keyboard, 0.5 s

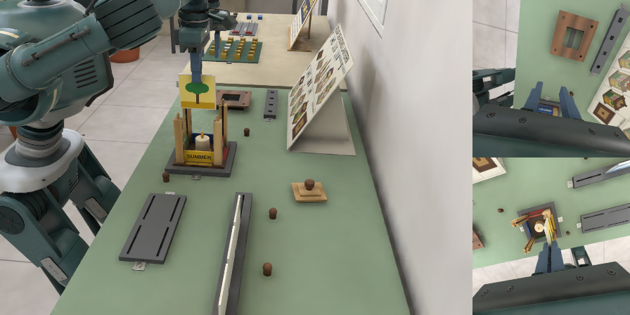R -89 365 997, 1 100 0, -13 0 -99, 3. L -77 406 1316, 0 100 0, 99 0 -10, 34. Base. Camera 621, 0 51 86, 100 -1 0

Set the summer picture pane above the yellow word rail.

R> a2 f8 w1 q1 x3
